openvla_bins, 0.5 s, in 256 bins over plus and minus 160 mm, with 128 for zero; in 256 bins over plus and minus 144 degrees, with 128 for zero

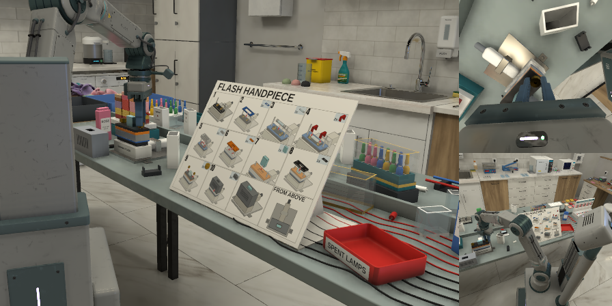R -266 -95 1381, -3 97 25, -5 25 -97, 22. Base. Camera 384, 2 -97 -25

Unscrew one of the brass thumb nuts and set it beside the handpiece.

128 128 127 130 73 114 27 128 128 128
